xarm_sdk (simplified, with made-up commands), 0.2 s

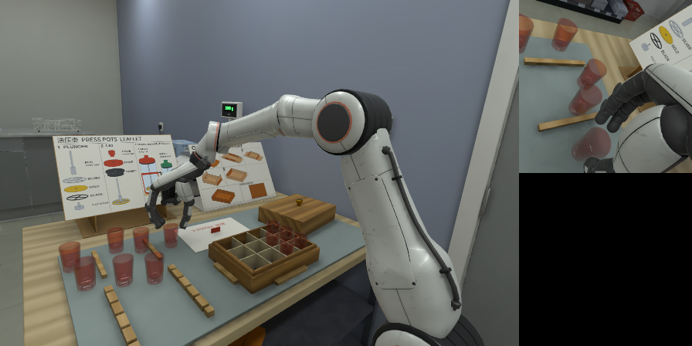R 718 86 939, -1 0 -100, 72 69 -1, 49, tips 21 31 177, 34 102 178, 9 102 178, -14 57 94, -30 56 84. Base. Camera 4 405 1278, 71 -66 -23, -67 -74 6
arm.set_servo_cartesian([718.3, 86.1, 938.5, -179.6, -0.1, 133.8])
arm.set_gripper_position(307)
arm.move_thumb(21.5, 31.2, 176.8)
arm.move_index(33.6, 101.8, 178.1)
arm.move_middle(8.8, 101.6, 178.0)
arm.move_ring(-13.7, 57.4, 93.6)
arm.move_little(-30.0, 55.6, 84.4)
base.move(0.0, 0.0, 0.0)

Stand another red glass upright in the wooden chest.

arm.set_servo_cartesian([718.3, 86.2, 927.0, -179.7, -0.2, 133.7])
arm.set_gripper_position(241)
arm.move_thumb(21.5, 37.1, 176.8)
arm.move_index(33.6, 96.5, 178.1)
arm.move_middle(8.8, 96.3, 178.0)
arm.move_ring(-13.8, 57.4, 93.7)
arm.move_little(-30.6, 55.5, 84.6)
base.move(0.0, -0.2, 0.0)
